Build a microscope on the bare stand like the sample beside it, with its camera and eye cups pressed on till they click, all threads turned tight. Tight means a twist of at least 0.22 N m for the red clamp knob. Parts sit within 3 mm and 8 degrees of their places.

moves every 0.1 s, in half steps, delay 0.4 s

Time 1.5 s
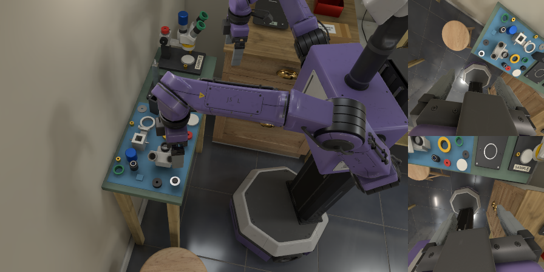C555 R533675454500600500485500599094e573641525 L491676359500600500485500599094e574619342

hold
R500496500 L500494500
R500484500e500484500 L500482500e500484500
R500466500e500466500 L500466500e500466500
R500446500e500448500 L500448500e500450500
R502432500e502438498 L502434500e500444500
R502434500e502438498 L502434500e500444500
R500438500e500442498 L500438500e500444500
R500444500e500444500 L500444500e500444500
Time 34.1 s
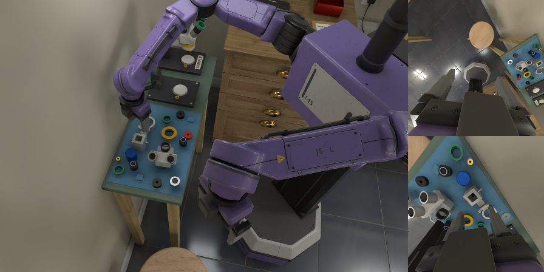C555 R456723409501600501420500560055e506638468 L517652305500600500446500584094e599595323

R492536486
hold
hold
hold
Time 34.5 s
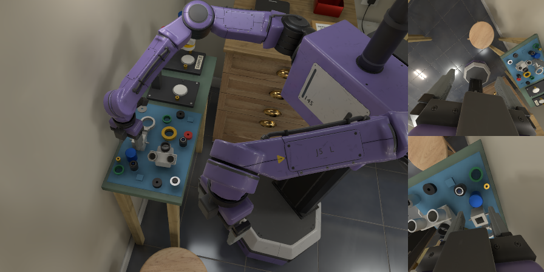C555 R450730394501600500407501538055e503645452 L517652305500600500446500584094e599595323

hold
hold
hold
R500514500
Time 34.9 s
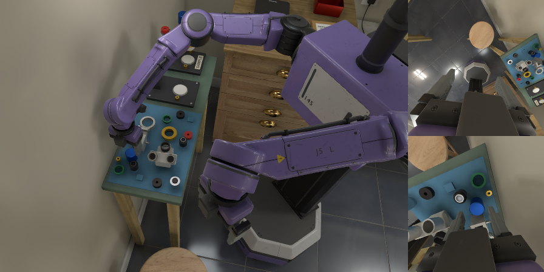C555 R449735392500600501406500535055e502648449 L517652306500600500446500584094e599595323

R500528500
R500546502498500500500
R498556502
R500554502
R500542500
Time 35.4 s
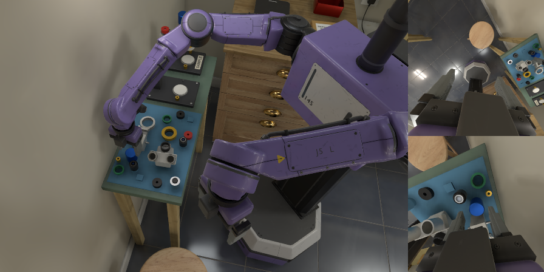C555 R449736392500600501406500535055e502648449 L517652306500600500446500584094e599595323

R500526502
hold
hold
hold
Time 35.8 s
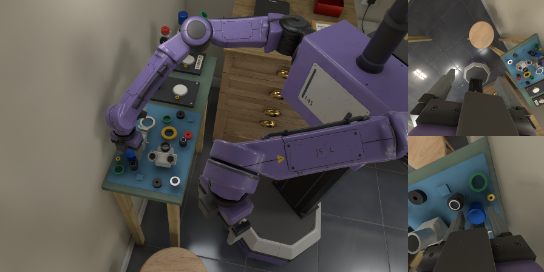C555 R449744393501600500406501535055e502652447 L517652305500600500446500584094e599595323

hold
R500500500500500500460
R500500500500500500460
R500500500500500500461
hold
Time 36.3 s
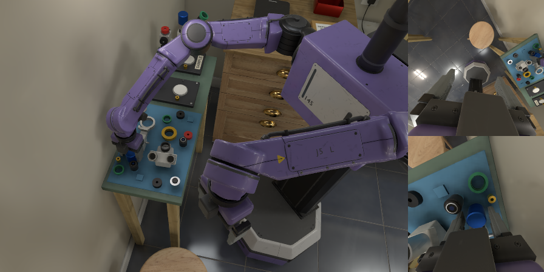C555 R449746393500600500406501535055e503654446 L517652305500600500446500584094e599595323

hold
hold
R500478500
R500454498
R502422498
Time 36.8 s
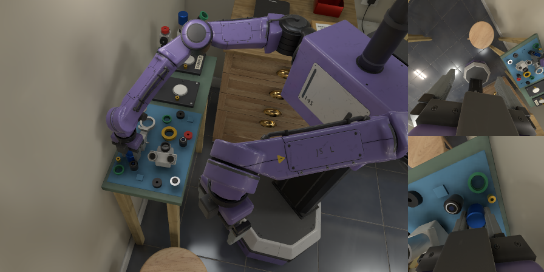C555 R449746393500600500406501535039e503654446 L517652305500600500446500584094e599595323

R511402494e502448533
R532392482
R553390465
R572392455
R584398447
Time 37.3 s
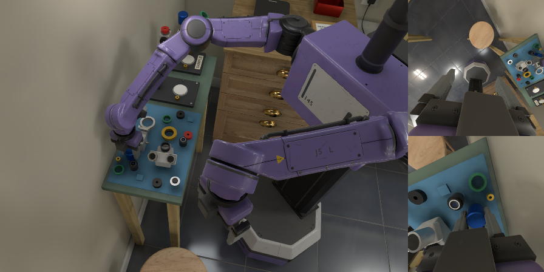C555 R449741393500600500406500535039e502651447 L516652305500600500446500584094e599595323

R595418441e509448504
R602444434
R607490433
R604530435
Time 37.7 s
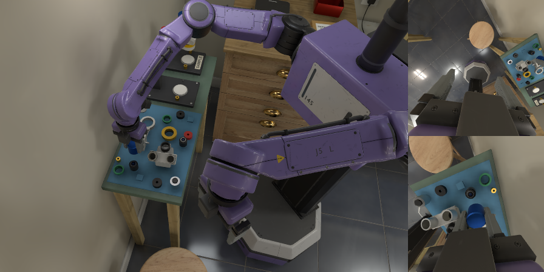C555 R455724389500600499406500535039e503641452 L517652306500600500446500584094e599595323

R597560439
R586570445e497522455
R572566455
R556558464
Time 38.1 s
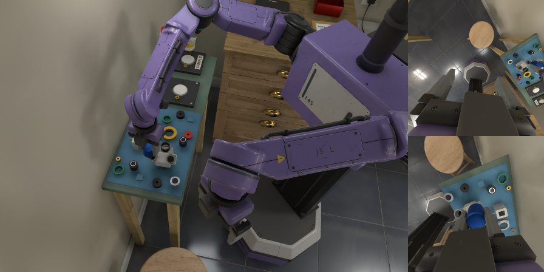C555 R471713379500600500406500535039e504633451 L517652306500600500446500584094e599595323

R537546477
R521536488498500500500
R509524496
hold
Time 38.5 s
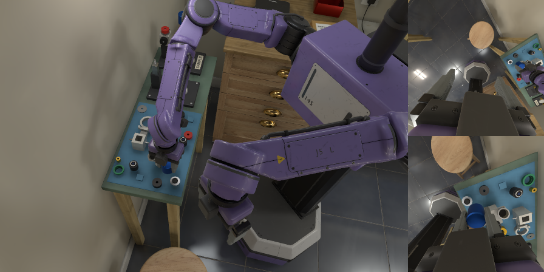C555 R485724370500600500406500535039e504635444 L517652305500600500446500584094e599595323

hold
hold
hold
hold
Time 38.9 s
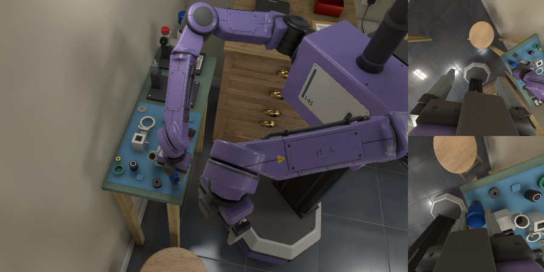C555 R490730367501600499406501535039e504637441 L517652305500600500446500584094e599595323

hold
R498504500
R498510500
R498518500502500500500
R500522500
R500522498
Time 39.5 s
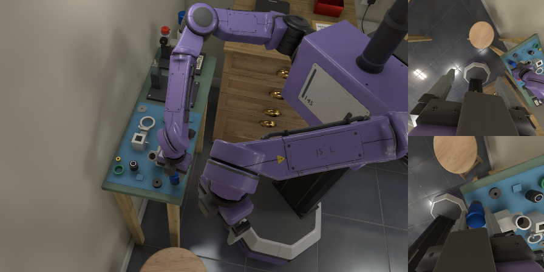C555 R490731367501600499406501535039e504638441 L517652305500600500446500584094e599595323

R500520498
R502518500
R502514500
R500510500
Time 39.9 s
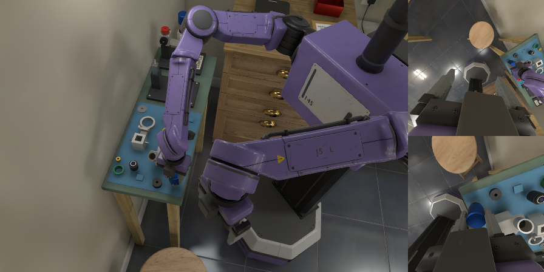C555 R490734367500600500406500535039e504639439 L517652305500600500446500584094e599595323

hold
hold
hold
R500512500
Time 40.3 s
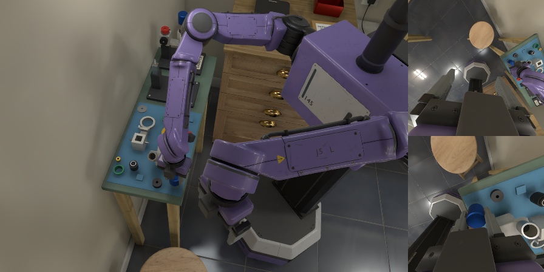C555 R490736366500600500406500535039e504640438 L517652305500600500446500584094e599595323

R500518502
R500524502
R500528502
hold
R500528502
hold
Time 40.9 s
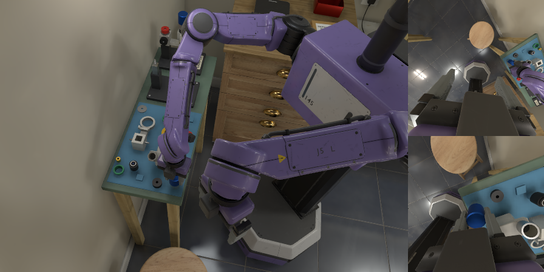C555 R490736366500600500406500535039e504640438 L517652306500600500446500584094e599595323

hold
R500518500e498516502
R500512500
R500504500500500500500
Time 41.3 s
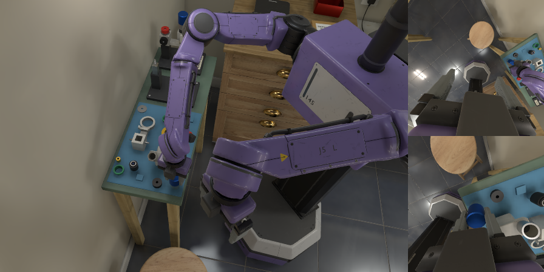C555 R490737366500600500406500535039e504640438 L517652306500600500446500584094e599595323

R500500500
R500498500
hold
hold
hold
